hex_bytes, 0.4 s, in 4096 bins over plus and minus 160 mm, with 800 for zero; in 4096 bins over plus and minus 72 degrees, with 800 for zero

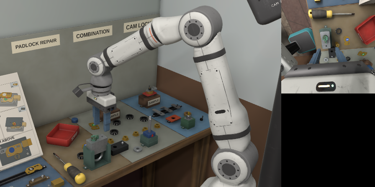R -115 644 1166, 1 100 0, -65 1 76, 49. Base. Camera 792, 1 41 91, 100 -3 0

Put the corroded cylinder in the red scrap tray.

9A57AB91F8008008008D6800800800
